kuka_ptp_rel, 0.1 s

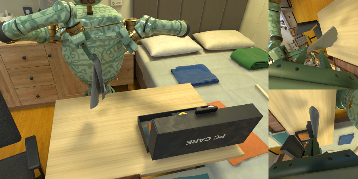R joints 123 27 -79 99 -97 103 -43, 449 -24 384, 6 36 -93, -100 4 -5, 2. L joints 111 54 -78 116 -68 65 11, 430 71 379, 1 -82 -57, 53 49 -69, 40. Torso joints 272. Base. Camera 1301 -11 811, -79 17 -59, 21 98 0

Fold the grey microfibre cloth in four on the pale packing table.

R: GRIP(0.0)
